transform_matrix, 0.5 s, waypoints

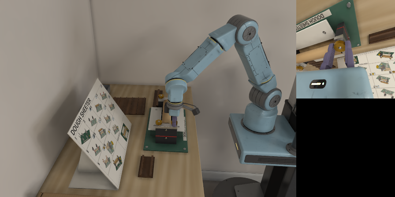R 494 204 127, -1 0 -100, 13 99 0, 27. Base. Camera 521 1126 783, 8 -86 -50, -100 -9 -1
matrix: -0.992 0.128 -0.009 0.494 0.128 0.992 0.003 0.204 0.009 0.002 -1.000 0.127; gripper: 0.027
base: 0.000 0.000 0.000

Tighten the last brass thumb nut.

matrix: -0.259 0.966 -0.004 0.507 0.966 0.259 -0.004 0.193 -0.003 -0.005 -1.000 0.128; gripper: 0.019
